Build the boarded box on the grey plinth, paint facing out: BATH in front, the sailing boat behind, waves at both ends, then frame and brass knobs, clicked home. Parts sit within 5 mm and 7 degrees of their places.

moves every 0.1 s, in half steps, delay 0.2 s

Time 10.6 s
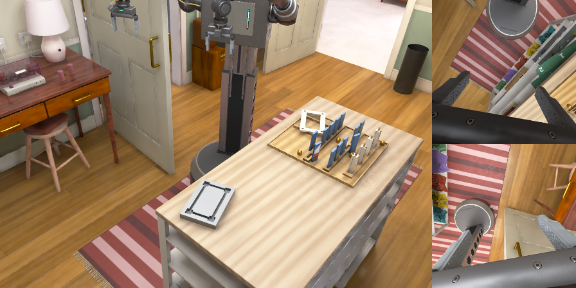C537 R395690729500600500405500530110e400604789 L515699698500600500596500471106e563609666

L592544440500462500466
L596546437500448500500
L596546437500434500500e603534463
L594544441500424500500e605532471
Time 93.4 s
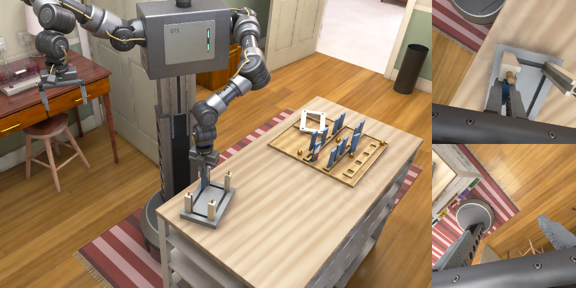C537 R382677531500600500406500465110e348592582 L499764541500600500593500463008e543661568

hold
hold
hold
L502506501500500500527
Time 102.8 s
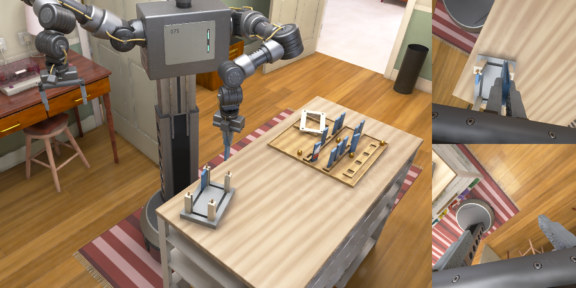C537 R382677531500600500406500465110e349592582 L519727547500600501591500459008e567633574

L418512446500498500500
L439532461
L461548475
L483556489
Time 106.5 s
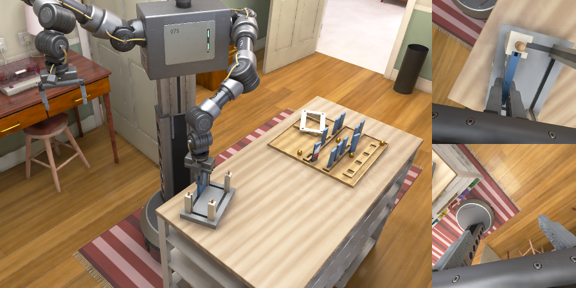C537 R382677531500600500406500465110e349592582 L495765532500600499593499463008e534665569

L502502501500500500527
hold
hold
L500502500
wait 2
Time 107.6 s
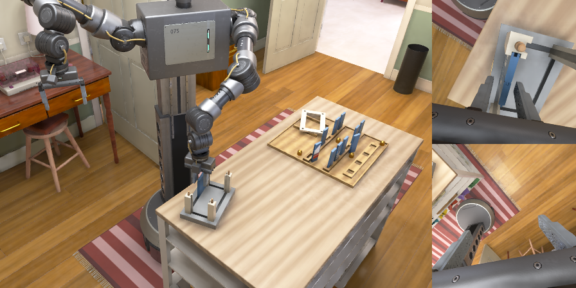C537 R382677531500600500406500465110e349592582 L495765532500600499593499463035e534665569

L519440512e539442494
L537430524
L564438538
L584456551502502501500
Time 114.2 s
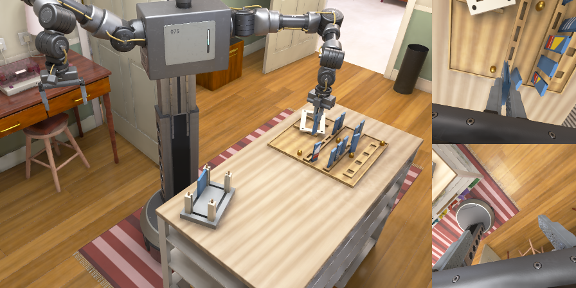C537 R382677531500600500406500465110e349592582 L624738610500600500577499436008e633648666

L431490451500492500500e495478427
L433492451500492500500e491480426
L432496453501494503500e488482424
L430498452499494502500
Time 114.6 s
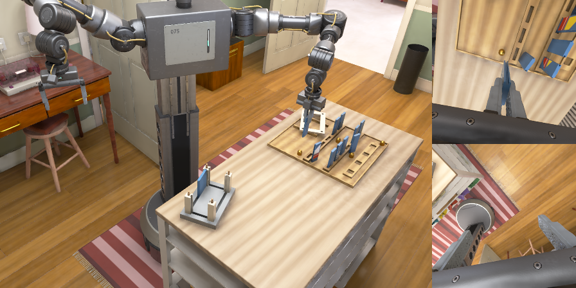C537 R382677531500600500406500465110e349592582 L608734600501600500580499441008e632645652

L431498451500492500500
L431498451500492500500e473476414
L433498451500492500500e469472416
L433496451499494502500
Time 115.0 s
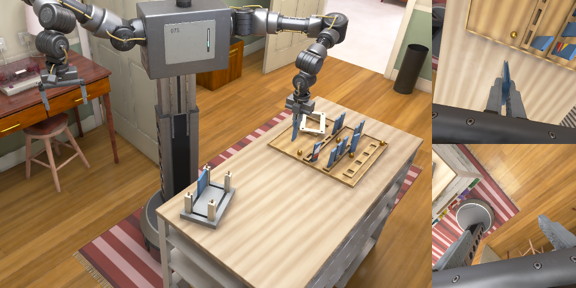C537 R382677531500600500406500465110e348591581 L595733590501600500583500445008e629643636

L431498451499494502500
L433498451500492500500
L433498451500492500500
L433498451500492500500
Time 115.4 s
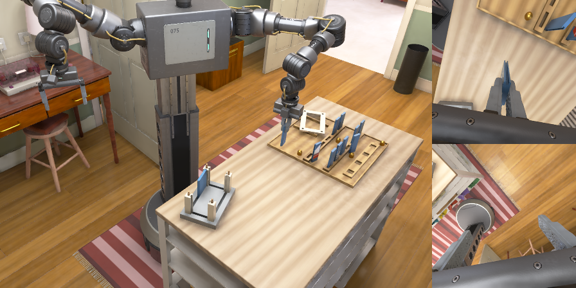C537 R382677531500600500406500465110e348591582 L581732580500600500586500449008e622639620

L431500451499494502500e448492430
L430498452499494502500
L432498453500494500500
L432498453500492500500
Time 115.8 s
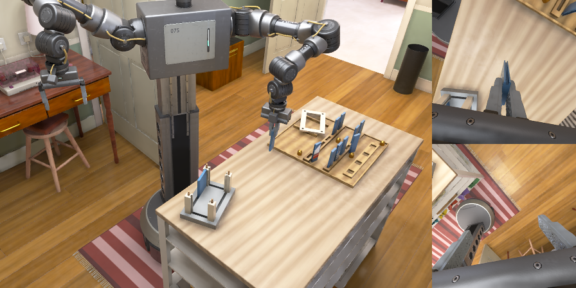C537 R382677531500600500406500465110e348591581 L567732570500600500588500453008e613639605

L433498451500492500500e434478441
L433498451500492500500e432474444
L433498451498492499500e430480448
L433498451499492502500
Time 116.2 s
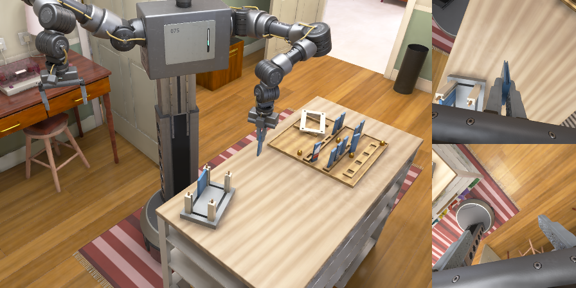C537 R382677531500600500406500465110e348592581 L554731560500600500591500458008e601638592

L433498451499494502500
L433498451500494500500
L433498451498494499500
L433498451500492500500
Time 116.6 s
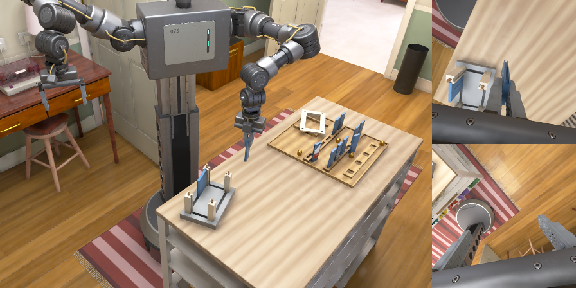C537 R382677531500600500406500465110e349592582 L540730551500600500593500463008e588636582

L431498451500492500500
L430498452500492500500
L432498453497494501500e424500474
L433498451497496501500e422498477
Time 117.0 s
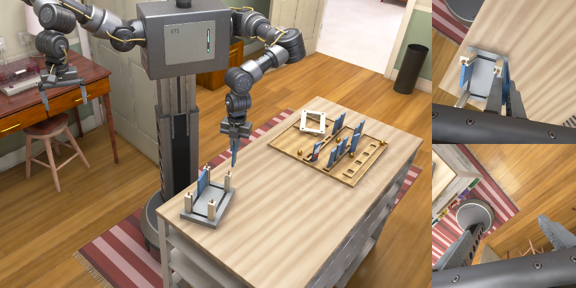C537 R382677531500600500406500465110e349592582 L526730541500600501595500468008e573637575

L433498451498496499500e412498479
L435498452500496500500
L444498460
L458500469
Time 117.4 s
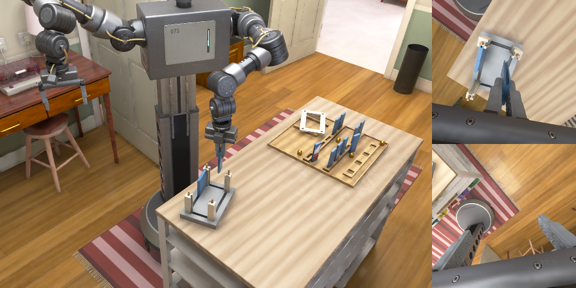C537 R382677531500600500406500465110e349592582 L514729532500600500596500471008e557638570

L477502484
hold
L502502501
hold
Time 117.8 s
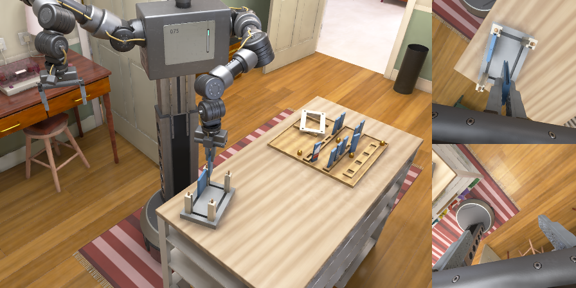C537 R382677531500600500406500465110e349592582 L505729526500600500596500472008e544639568

hold
B500500495
B500500482
L497502501 B500500467
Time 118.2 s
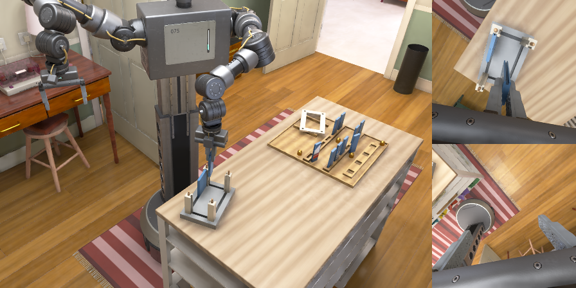C537 R382677531500600500406500465110e349592582 L505729526500600500596500472008e544639568

R496502503 B500500463
R494502503 L495500502 B500500472
hold
R505500498 L507502499
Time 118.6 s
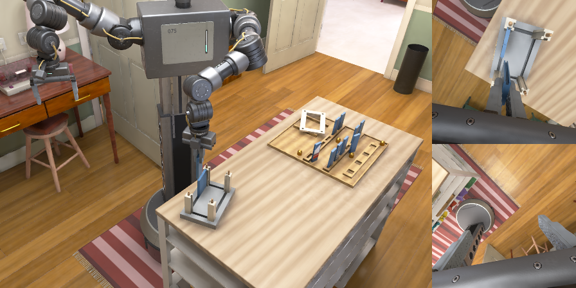C537 R371677540500600500403500474110e343592592 L493729523500600500593500463008e537639562

hold
R510500498
hold
hold
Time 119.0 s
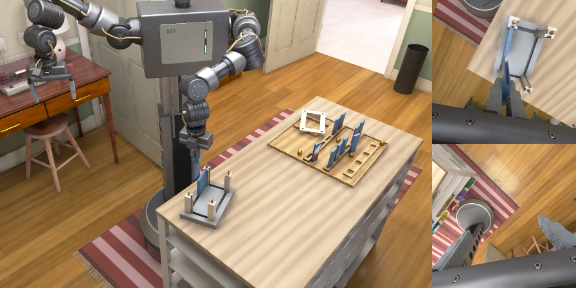C537 R370677540500600500403500475110e342592594 L492729523500600500593500462008e535639561

L492518503
L495536502
L497546501
L500540500
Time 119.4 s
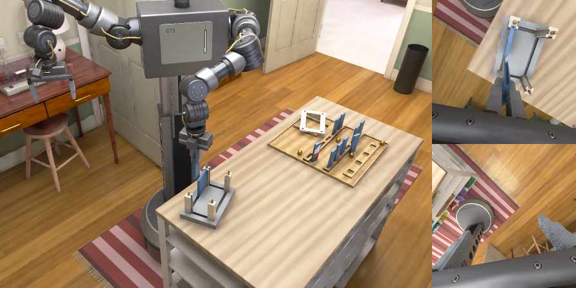C537 R370677541500600500403500475110e342592594 L491730523500600500593500462008e535640561

L499526502
hold
hold
hold
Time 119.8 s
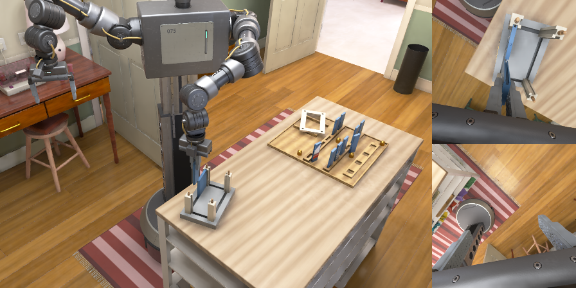C537 R370677540500600500403500475110e342592594 L491737523500600500593500462008e534645561

hold
L503506499
L504512497
L503514499
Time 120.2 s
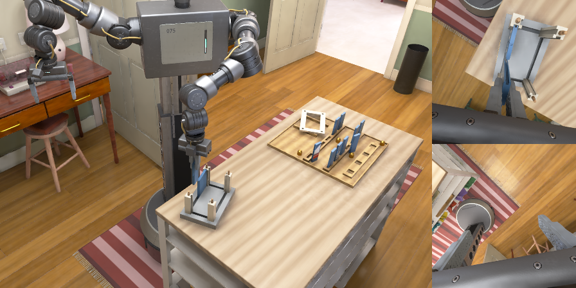C537 R370677541500600500403500475110e342592594 L491737523500600500593500462008e534645561

L500514500
L500514500
L500516500
hold
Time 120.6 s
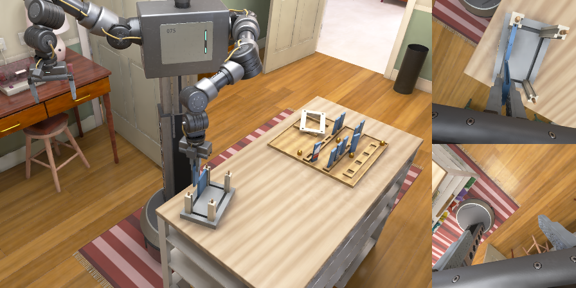C537 R370677541500600500403500475110e342592594 L491739523500600500593500462008e533646561

hold
hold
L502508501
L502502501
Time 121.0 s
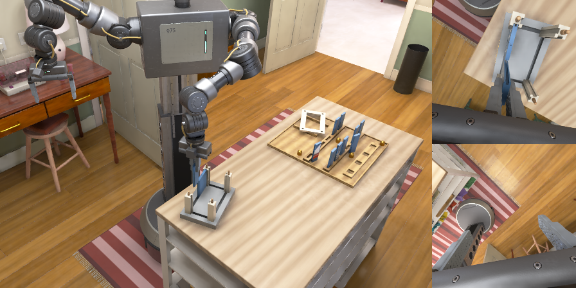C537 R370677541500600500403500475110e342592594 L491739523500600500593500462008e533647561

L500494500
L500490500
L500490500
hold
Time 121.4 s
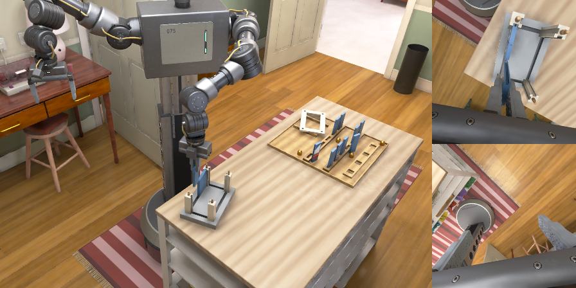C537 R370677540500600500403500475110e342592594 L491738523500600500593500462008e533647561

hold
hold
hold
L502504501
L504508502
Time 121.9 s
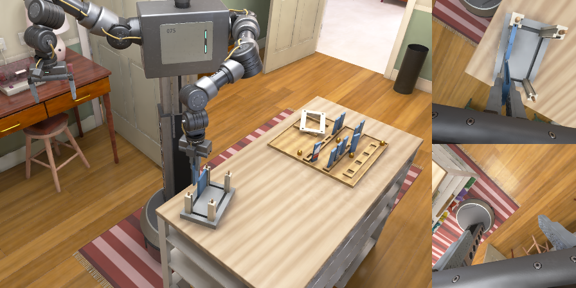C537 R370677541500600500403500475110e342592594 L491737523500600500593500462008e534646561

L504510502
L502512501
L500516500
L500518500
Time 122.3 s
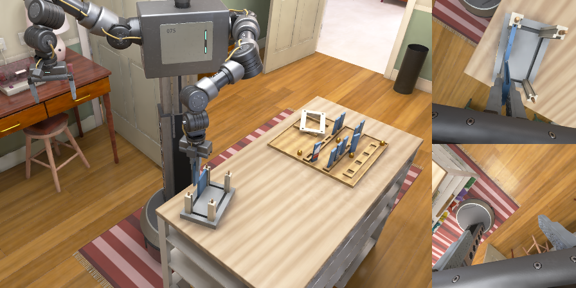C537 R370677541500600500403500475110e342592594 L492738523500600500593500462008e534646561

hold
hold
hold
L499522502
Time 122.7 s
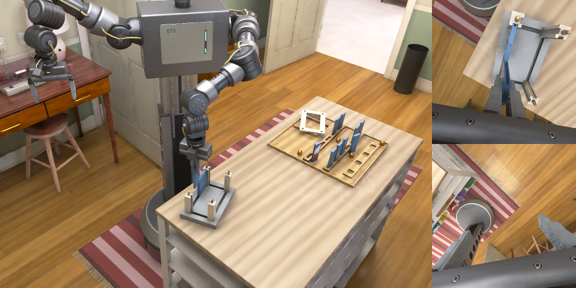C537 R370677541500600500403500475110e342592594 L492741523500600500593500462008e534648561

L502544501
L502564501498500499500
L503572499e486542502
L500564500e487536504
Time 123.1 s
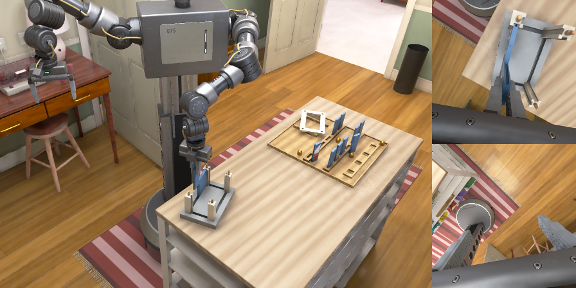C537 R370677541500600500403500475110e342592594 L492745523500600500593500462008e533651561

L499548502e491530504
L501538503e494524503
L502536501
L500534500
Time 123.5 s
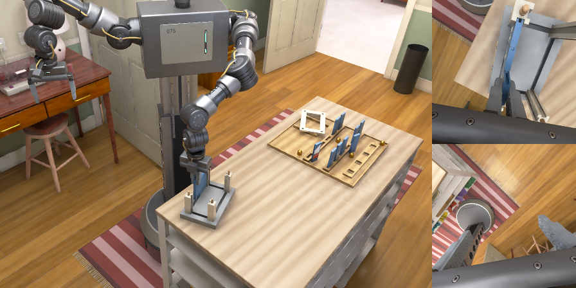C537 R370677540500600500403500475110e342592594 L492757523500600500593499462008e530659561

L500532500
L500524500
L500516500
L500508500
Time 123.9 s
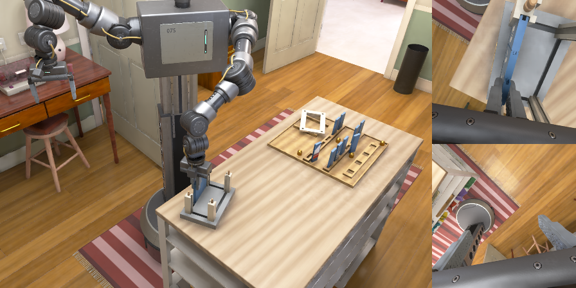C537 R370677541500600500403500475110e342592594 L492763523500600500593499462008e528664562

hold
hold
hold
L502504501
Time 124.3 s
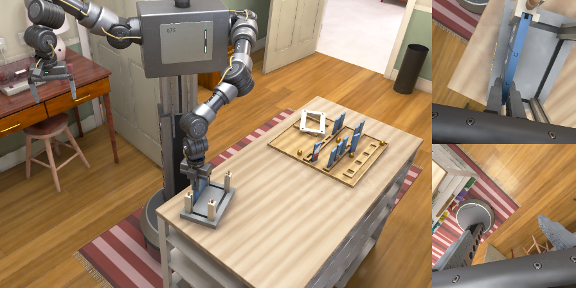C537 R370677541500600500403500475110e342592594 L492765523501600499593499462008e528665563

L502502501499500502527
hold
hold
hold
hold
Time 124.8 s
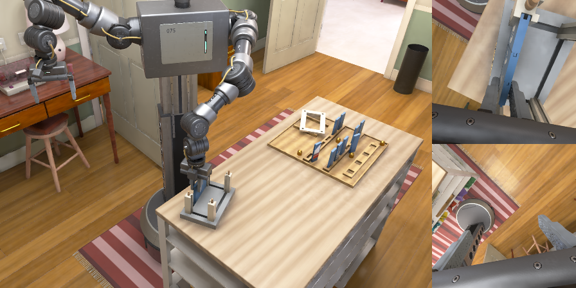C537 R370677541500600500403500475110e342592594 L492765523500600499593500462025e529665562

hold
L500498500
L500480500
L504460502
L521438511
L544428523e573434490
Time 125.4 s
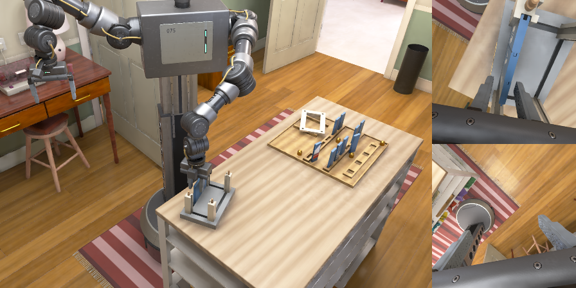C537 R370677541500600500403500475110e342592594 L492763523500600499593500462035e529664562

L573438533502502501500e598436495
L594458545503504499500
L606478553503506499500
L609490555500508500500
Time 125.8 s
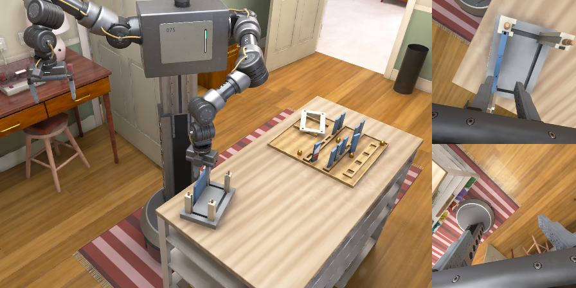C537 R370677541500600500403500475110e342591594 L499750527500600499592500462035e543653561

L609500555500510500500
L609504555502512501500e609484537
L609506555503512499500e603482540
L609508555501512498500e598488546
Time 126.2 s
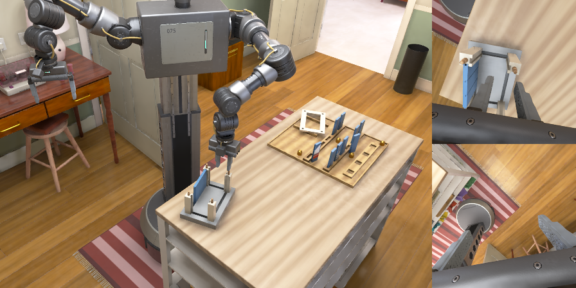C537 R370677541500600500403500475110e342592594 L521747538500600499590499457035e567649565

L610508553500514500500e600486554
L608506552500514500500
L609506555502512501500
L607506554503512499500
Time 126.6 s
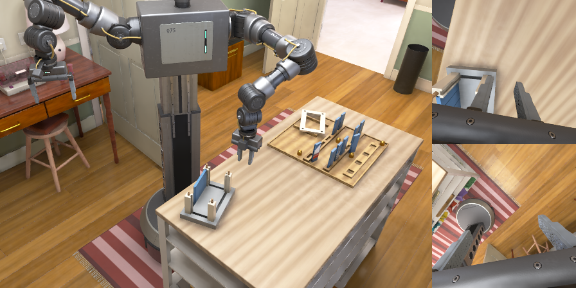C537 R370677541500600500403500475110e342591594 L542748548500600499586499449035e587646574

L608504552501514498500
L607506554500514500500e582504585
L607506554500512500500e578510593
L609506555500512500500
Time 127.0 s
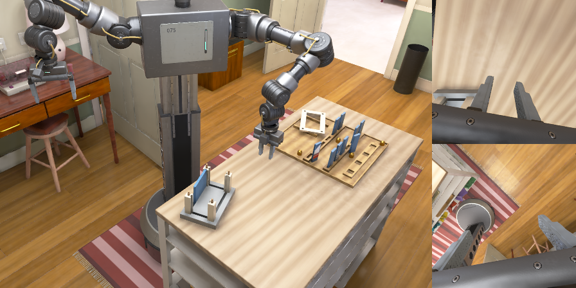C537 R370677541500600500403500475110e342591594 L564749559500600500581500441035e605645588

Re503502504 L609506555500514500500e565510600
L608504552500512500500e557512602
L608506552501512498500
L608506552501512498500
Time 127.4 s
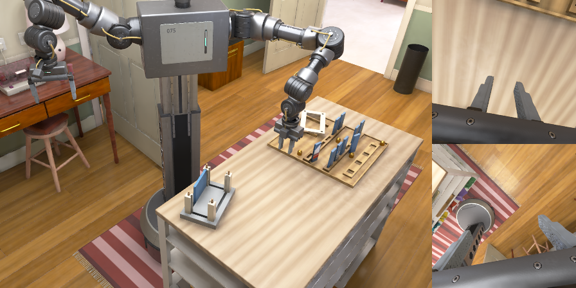C537 R370677541500600500403500475110e342592594 L586749570500600499575500434035e620647608

L606506553501514498500
L607506554500514500500
L607506554500514500500
L610506553500512500500
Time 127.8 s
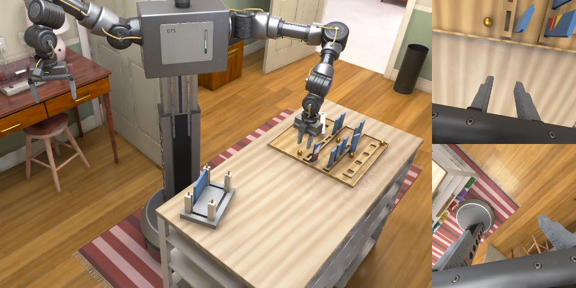C537 R370677541500600500403500475110e342592594 L608750580500600500569500428035e629648627

L609506555501512498500
L607506554499514497500
L606506551499514497500
L608506552500512500500
